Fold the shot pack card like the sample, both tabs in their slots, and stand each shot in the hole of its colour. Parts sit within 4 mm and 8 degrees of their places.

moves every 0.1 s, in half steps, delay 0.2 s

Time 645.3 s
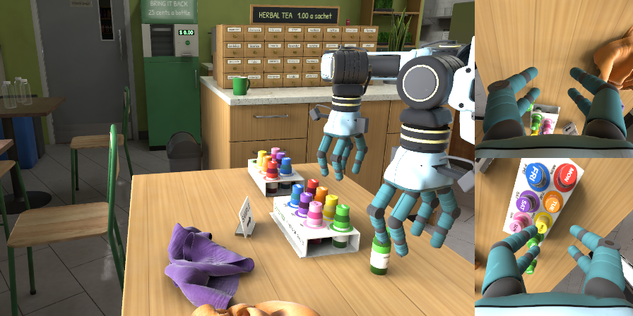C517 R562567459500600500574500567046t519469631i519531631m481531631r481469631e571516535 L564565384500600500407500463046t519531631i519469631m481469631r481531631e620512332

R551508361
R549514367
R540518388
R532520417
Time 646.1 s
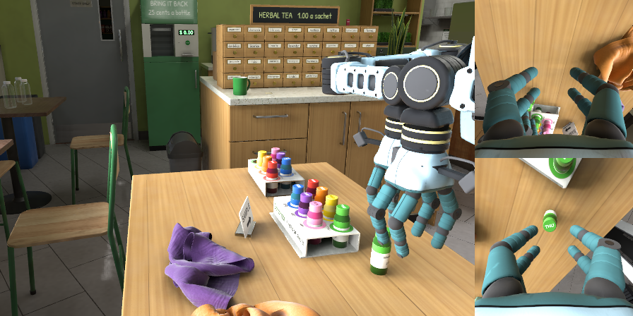C517 R574571423500600501574499567046t519469631i519531631m481531631r481469631e565519499 L564565383500600500407500463046t519531631i519469631m481469631r481531631e620512332

R502500501
hold
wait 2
R501500506 L502498504
hold
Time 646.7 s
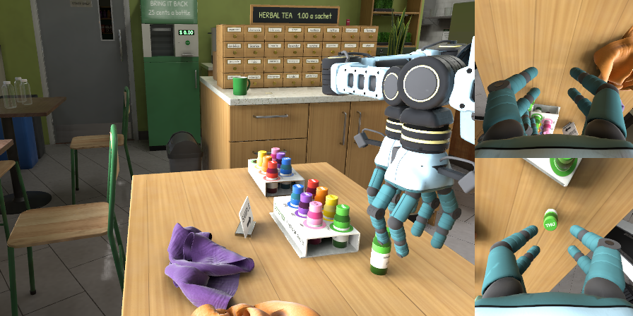C517 R574571423500600500574500567046t519469631i519531631m481531631r481469631e565519499 L564565384500600500407500463046t519531631i519469631m481469631r481531631e620512332

hold
L500498503
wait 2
R490522503t500505500i500495500m500495500r500505500
R479544505
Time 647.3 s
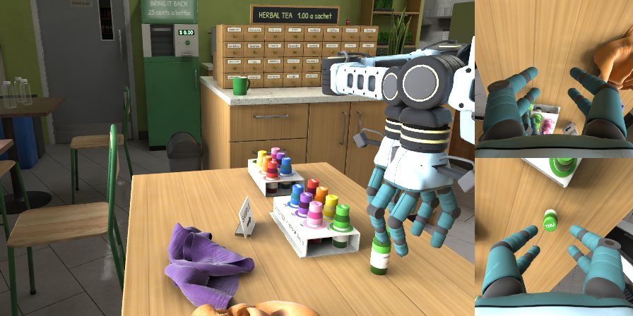C517 R574571423500600500574500567046t519469631i519531631m481531631r481469631e565519499 L564565384500600500407500463046t519531631i519469631m481469631r481531631e620512332

R481562506499500502500t500505500i500495500m500495500r500505500
R488568506t500506500i500495500m500495500r500505500
R498566503t500506500i500495500m500495500r500505500
R500558503t500506500i500495500m500495500r500505500
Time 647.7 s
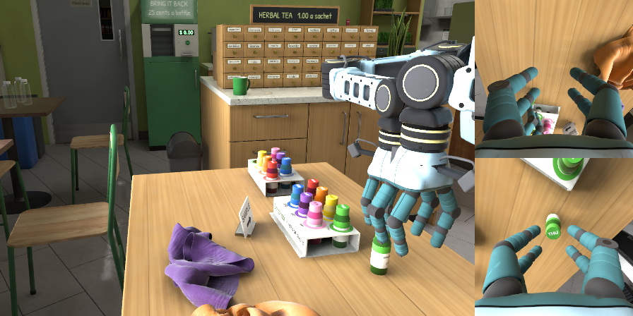C517 R571578424500600500574499567038t519474631i519527631m481527631r481473631e565522500 L564565384500600500407500463046t519531631i519469631m481469631r481531631e620512332

R503538502t500506500i500495500m500495500r500505500
Rt500506500i500495500m500495500r500505500
Rt500506500i500495500m500495500r500505500
Rt500506500i500495500m500495500r500505500
